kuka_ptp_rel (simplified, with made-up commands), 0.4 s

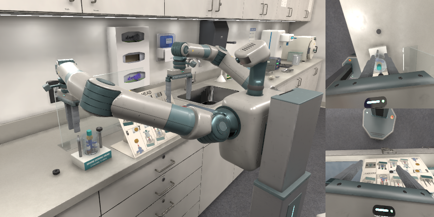R joints 116 6 -79 101 -62 98 -81, 435 79 235, 0 0 -100, 0 100 0, 128. L joints -27 116 32 84 112 -95 -73, 525 608 186, 0 0 -100, 99 17 0, 36. Torso joints 637. Base. Camera -454 902 615, 73 -59 -34, -63 -78 0

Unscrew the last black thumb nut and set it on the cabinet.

L: PTP_REL {A1 -1.59, A2 1.15, A3 5.12, A4 4.38, A5 1.02, A6 -0.81, A7 -32.69}
